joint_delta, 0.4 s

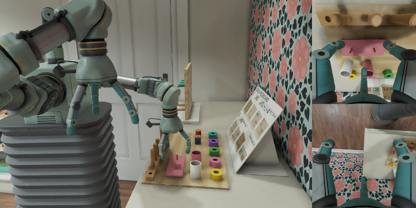R joints 144 77 -106 118 -128 156 104, 304 -411 351, 0 0 -100, 57 82 0, 142, tips 0 -82 147, 71 41 147, -71 41 147. L joints 76 6 -81 91 116 -121 55, 473 -47 84, 3 0 -100, -36 93 -1, 101, tips 0 58 146, 51 -29 147, -51 -29 147. Torso joints 398. Base. Camera 469 -952 530, -6 96 -26, 100 5 -5

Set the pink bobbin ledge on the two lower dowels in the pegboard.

R500500501500500500500500t500500500i500500500 L485479498466493509486501t500501500i500500500m500500500 B500500500
